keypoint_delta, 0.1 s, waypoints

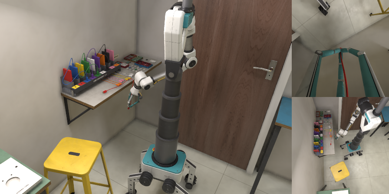R -81 1087 1644, -28 95 17, -96 -28 1, 0, tips 0 -5 201, 4 3 200, -8 6 200. Base. Camera 1737, 2 52 85, 100 -4 0

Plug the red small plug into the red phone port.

R500431474510502494509504494t500512495i490494496m511492496 B500500500
